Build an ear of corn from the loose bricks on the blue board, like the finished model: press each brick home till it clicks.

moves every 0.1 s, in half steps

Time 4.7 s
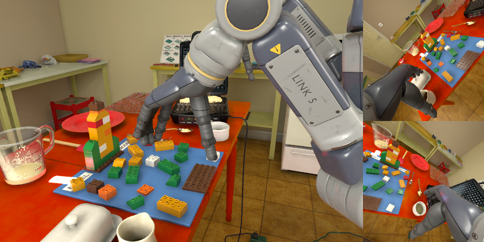C520 R538537442500600500421500562096t515488623i521606624m504606625r487607622l472604602e596541389 L499547348500600500579500438096t515512623i521394624m504394625r487393622l472396602e563556326

R503500500 L503498500
B504503500
B514512500
B526522500
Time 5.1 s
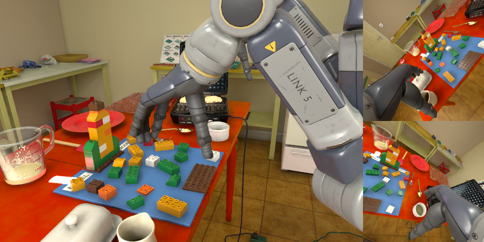C520 R536537442500600500421500562096t515488623i521606624m504606625r487607622l472604602e593541389 L497546348499600500579501438096t515512623i521394624m504394625r487393622l472396602e560556326

B534529500
B535531501
B529526501
R507496499 B518516500
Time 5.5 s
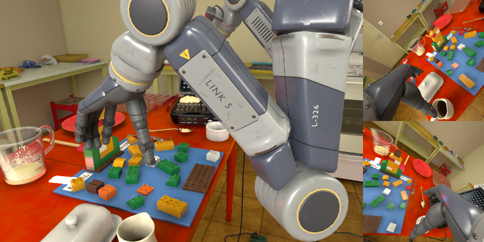C520 R512538440501600500421501562096t515488623i521606624m504606625r487607622l472604602e574541388 L474548346501600500579499438096t515512623i521394624m504394625r487393622l472396602e541556325

hold
hold
hold
hold
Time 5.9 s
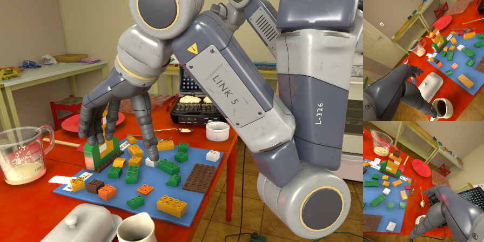C520 R516537441500600500421500562096t515488623i521606624m504606625r487607622l472604602e572541388 L477546347499600500579501438096t515512623i521394624m504394625r487393622l472396602e539556325

hold
hold
hold
hold
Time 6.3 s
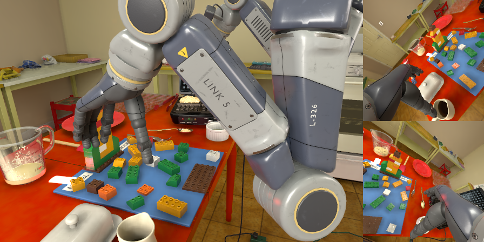C520 R513537441501600500421501562096t515488623i521606624m504606625r487607622l472604602e572541388 L475547347500600500579500438096t515512623i521394624m504394625r487393622l472396602e539556325

hold
hold
hold
Li501500500r500505501
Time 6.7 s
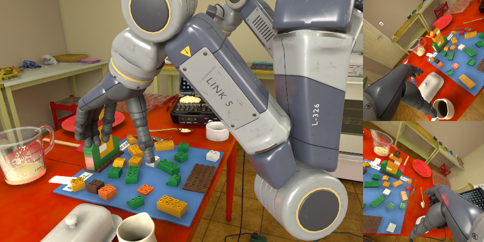C520 R514537441500600500421500562096t515488623i521606624m504606625r487607622l472604602e572541388 L475547347500600500579500438096t515512623i521394624m504394625r487393622l472396602e539556325

Lm501500500r500528499l501515506
Li502500500m502500500r501560477l505546502
Lr502557452l507562477
Lr505531449l506545454
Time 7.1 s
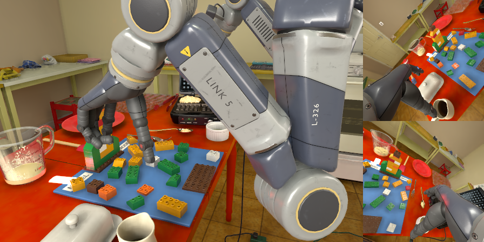C520 R514537441500600500421500562096t515488623i521606624m504606625r487607622l472604602e572541388 L475547347500600500579500438096t515512623i523395624m506394625r489454597l475445602e539556325

Ll504516459
Lr500500490l501501482
Lr500500498
R507500505 L503502506500504500500t500494501i500510501m500507500r500500499l501499497
